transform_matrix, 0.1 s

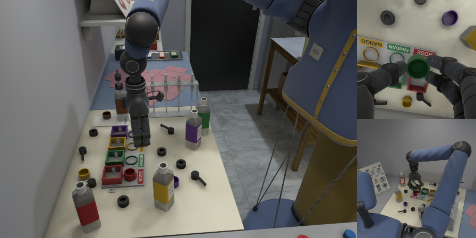R 778 -47 159, 0 2 -100, 3 100 2, 29, tips 0 -27 176, 15 26 178, -15 25 178. Base. Camera 849 683 710, -22 -80 -55, -96 26 0
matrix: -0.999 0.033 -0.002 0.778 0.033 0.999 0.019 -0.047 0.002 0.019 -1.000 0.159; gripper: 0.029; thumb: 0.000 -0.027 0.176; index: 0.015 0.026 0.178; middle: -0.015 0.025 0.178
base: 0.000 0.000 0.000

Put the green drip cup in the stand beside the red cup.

matrix: -0.999 0.034 0.004 0.799 0.034 0.999 0.014 -0.088 -0.003 0.015 -1.000 0.113; gripper: 0.015; thumb: 0.000 -0.019 0.174; index: 0.015 0.020 0.177; middle: -0.015 0.020 0.177
